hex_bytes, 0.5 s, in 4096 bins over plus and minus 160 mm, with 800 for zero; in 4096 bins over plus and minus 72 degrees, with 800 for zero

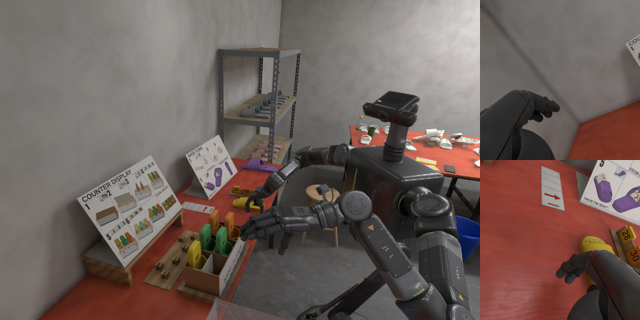R 90 803 1177, -1 99 -17, -70 11 70, 76, tips 15 1 124, 24 92 125, 7 93 125, -10 40 66, -21 39 59. L 64 440 528, -57 82 -5, 82 57 7, 96, tips 15 12 123, 21 -106 124, 4 -106 125, -13 -107 122, -28 -104 102. Base. Camera 867, 1 40 92, 100 -2 0

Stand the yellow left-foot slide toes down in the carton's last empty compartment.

521A8874874F871BCF341800800800800800800800800800800800800800800800800800800800800800000800800800800800800800800800800800800800800800800800800
